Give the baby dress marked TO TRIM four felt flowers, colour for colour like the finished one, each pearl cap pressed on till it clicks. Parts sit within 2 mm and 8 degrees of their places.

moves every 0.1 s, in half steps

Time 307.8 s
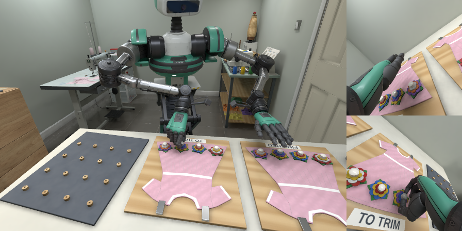C527 R503610396499600498467497406006t518531606i518561608m507544571r490541563l478540556e430542436 L580604384497587451502549587030t555396574i527357597m504346602r482355597l460379588e623552501

hold
hold
R500502500
R500504500i500499500
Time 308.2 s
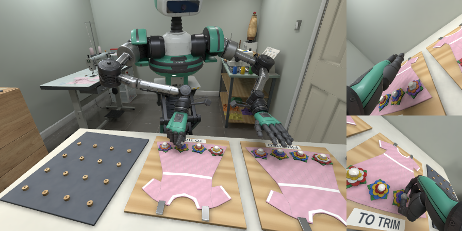C527 R503610396499600498467497406006t518531606i518561608m507544571r490541563l478540556e430542436 L580604384497587451502549587030t555396574i527357597m504346602r482355597l460379588e623552501

R500504500t500501500
Rt500499500i500501500
Rt500498500i500501500
Rt500497500i500502500
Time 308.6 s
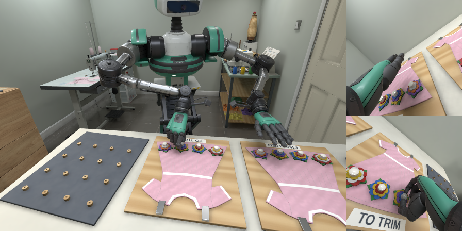C527 R503610396499600498467497406008t518530606i518562608m507544571r490541563l478540556e430542436 L580604384497587451502549587030t555396574i527357597m504346602r482355597l460379588e623552501

Rt500497500i500503500
Ri500503500
Rm500500502r500500502l500500501
Rm500500503l500500502
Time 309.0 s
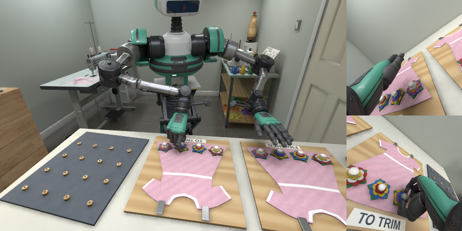C527 R503610396499600498467497406012t518528606i518565608m507544572r490541564l478540557e430542436 L580604384497587451502549587030t555396574i527357597m504346602r482355597l460379588e623552501

hold
Rr500500502
hold
Rm500500501l501499501
hold
R500498500t500501500
R500496500
R500484500
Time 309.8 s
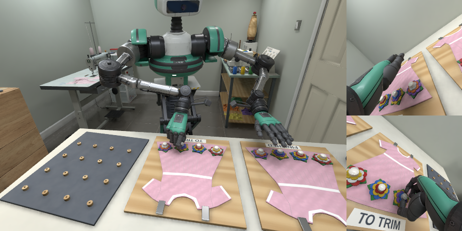C527 R503610396499600498467497406012t518528606i518565608m507544574r490541566l479539559e430542436 L580604384497587451502549587030t555396574i527357597m504346602r482355597l460379588e623552501

R499470501
R518464499
R553474492
R585484486
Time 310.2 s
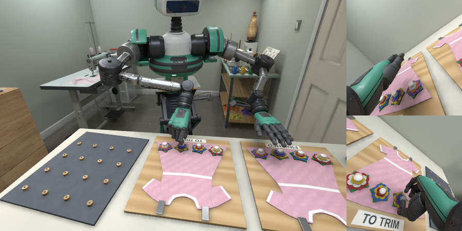C527 R507604395499600497467497406011t518528606i518565608m507544574r490541566l479539559e433540435 L580603384497587451502549587030t555396574i527357597m504346602r482355597l460379588e623552501

R600496484
R602500484
R600502484
R587500485
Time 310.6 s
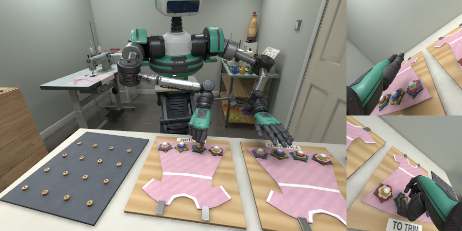C527 R527604392499600498467498406011t518528606i518565608m507544574r490541566l479539559e454541434 L580604384497587451502549587030t555396574i527357597m504346602r482355597l460379587e623552501

R567500490 Ll500501500
R540500493
R517500498
Ll499496495
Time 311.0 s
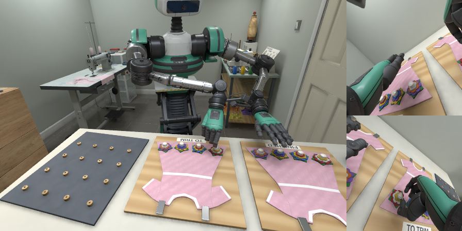C527 R537604390499600498467498406011t518528606i518565608m507544574r490541566l479539559e464541435 L580604384497587451502549587030t555396574i527357597m504346602r482355597l461382591e623552501

Ll499496495
hold
hold
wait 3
R500510494t499499500
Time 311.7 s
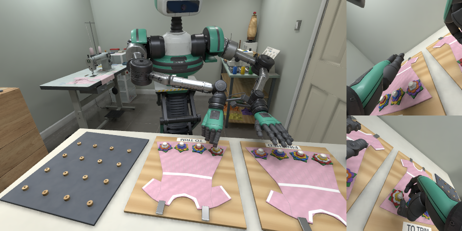C527 R537604390499600497467497406011t518528606i518565608m507544574r490541566l479539559e464541435 L580604384497587451502549587030t555396574i527357597m504346602r482355597l460380589e623552501

R502522490
R503530492
R503528497501500499500
R500518500
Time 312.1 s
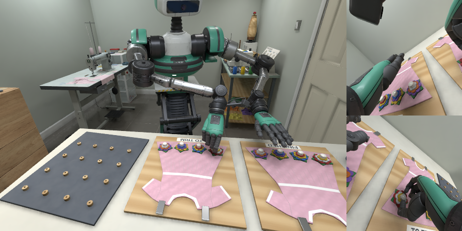C527 R537609388499600498467497406012t517528606i518565608m507544574r490541566l479539559e465543436 L580604384497587451502549587030t555396574i527357597m504346602r482355597l460380589e623552501

R499508501
hold
R500500500
Rt501503500i500497500
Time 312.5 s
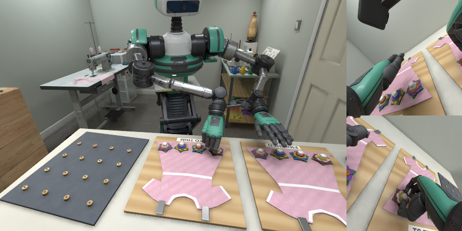C527 R537611389500600498467498406012t517528606i518565608m507544574r490541566l479539559e465544436 L580604384497587451502549587030t555396574i527357597m504346602r482355597l460380589e623552501

Rt500505500i500495500
Ri500495500
Ri500495500
Rt500498499i500499499
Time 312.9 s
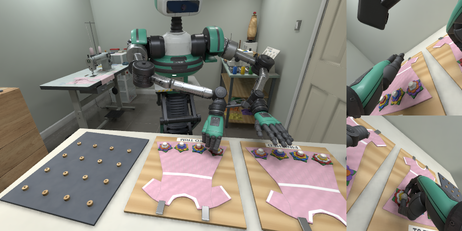C527 R537611389500600498467498406006t517531607i518561609m507544574r490541566l479539559e465544436 L580604384497587451502549587030t555396574i527357597m504346602r482355597l460380588e623552501

Rt500499499i500498498m500500498r500500498l500500499
Rm500500497l500500498
Rt500502500i500498500r500500497
Ri500498500m500500498
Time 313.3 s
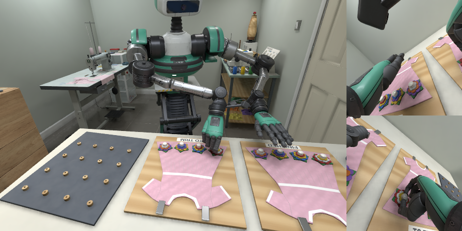C527 R537611388500600498467498406007t517530606i518560608m507544572r490541564l479539558e465544436 L580604384497587451502549587030t555396574i527357597m504346602r482355597l460379588e623552501

Rl500500499
Ll500498497
Rm500500499
R500498500r500500499
R500494500
hold
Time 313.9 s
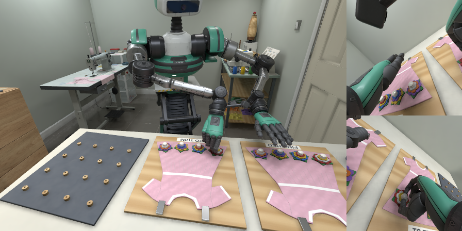C527 R537610389500600498467498406006t517531607i518561608m507544570r490541563l479539557e465543436 L580604384497587451502549587030t555396574i527357597m504346602r482355597l461380588e623552501

R499496501
hold
hold
hold
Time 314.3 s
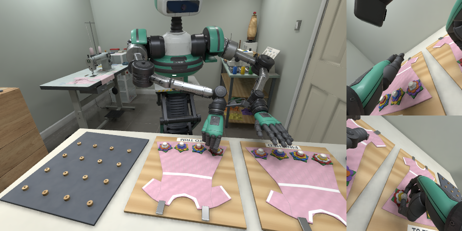C527 R537610389500600498467498406006t517531607i518561608m507544570r490541562l479539557e465543436 L580604384497587451502549587030t555396574i527357597m504346602r482355597l461380588e623552501

R500502500
R500504500
R500504500i500499500
Rt500499500i500501500
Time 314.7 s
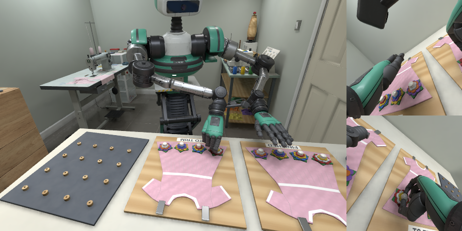C527 R537610389500600498467498406006t517531607i518561608m507544570r490541562l479539557e465544436 L580604384497587451502549587030t555396574i527357597m504346602r482355597l461380588e623552501

Rt500498500i500502500
Rt500497501i500502500
Rt500497501i500503500
Rt500498500i499504500m500500501r500500501l500500501
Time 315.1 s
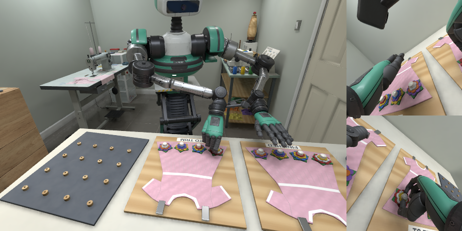C527 R537610389500600498467498406010t517528607i518563608m507544570r490541562l479539557e465544436 L580604384497587451502549587030t555396574i527357597m504346602r482355597l461380588e623552501

Rm500500502r500500502l500500502
Rt500500499m500500503
Rr500500502
Rm500500502r500500502l500500501
Ri500500499
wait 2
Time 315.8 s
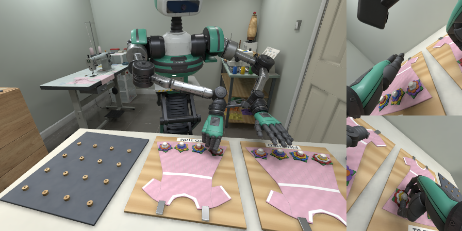C527 R537610389500600498467498406013t517527606i517566608m507544574r490540566l478539559e465544436 L580604384497587451502549587030t555396574i527357597m504346602r482355597l461379588e623552501

R500478500e494498497
R496454501t500497500i500503500
R477430502t499491501i499508500
R453424503t499490500i499510500
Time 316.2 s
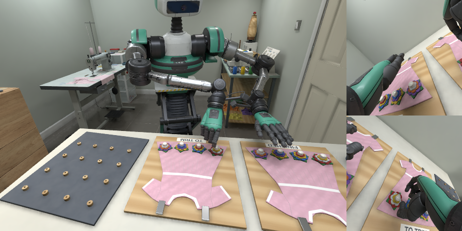C527 R536603389500600498467498406017t517524607i517569608m507544574r490540566l478539559e462541435 L580604384497587451502549587030t555396574i527357597m504346602r482355597l461379588e623552501

R419442504t498492500
R395468505t499497500
R381482504t500499500
R380484506
